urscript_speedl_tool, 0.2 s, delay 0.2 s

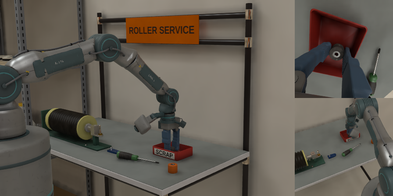R 80 548 1701, 0 100 0, -71 0 -71, 37. Base. Camera 573, 0 18 98, 100 2 0

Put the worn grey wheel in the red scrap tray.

speedl(in_tool([-0.002, 0.001, -0.001, 0.00, 0.00, 0.00]), a=5)
rq_move(119)
set_base([0.000, 0.000, 0.00])
